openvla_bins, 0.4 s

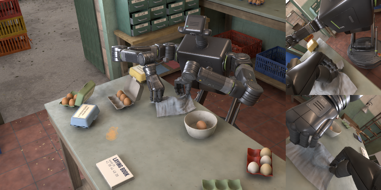R 86 23 1623, 8 85 53, 37 47 -80, 0, tips 13 36 125, 17 49 125, 5 49 126, -13 47 122, -28 49 109. L 227 -4 1647, 8 85 53, 26 50 -83, 0, tips 16 -38 124, 23 -50 125, 5 -48 125, -12 -47 122, -28 -49 109. Camera 944, -8 -85 -53

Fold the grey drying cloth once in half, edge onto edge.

105 88 126 128 133 131 1 128 128 128 128 128 128 128 128 128 128 128 128 128 128 128 110 77 141 125 105 113 0 128 128 128 128 128 128 128 128 128 128 128 128 128 128 128
